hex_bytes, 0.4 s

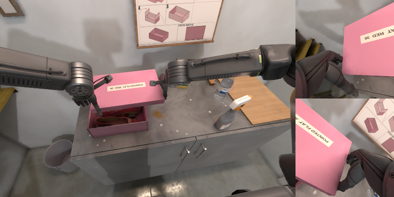R 66 441 422, -5 100 0, -9 0 100, 67, tips 8 0 104, 16 81 104, 3 77 105, -11 77 102, -24 79 90. L -211 430 320, 15 98 -15, 69 -21 -69, 81, tips 12 11 103, 18 -82 106, 4 -90 105, -11 -90 102, -24 -88 86. Base. Head -9 49. Camera 1469, 0 76 65, 100 0 0

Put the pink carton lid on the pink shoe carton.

9DA743A3980B7FE8275A980080080080080080080080080080080080080080080061B6B99E68027EE821000800800800800800800800800800800800800800800800800800800800800
